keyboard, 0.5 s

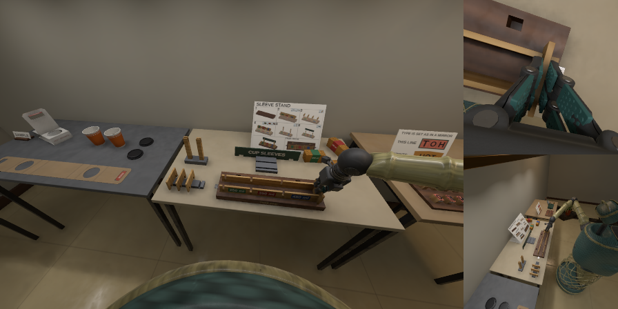R 384 555 414, 2 96 29, 99 2 -12, 7. Base. Camera 1444, 0 66 75, 100 0 0

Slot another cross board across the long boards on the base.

> r7 z16
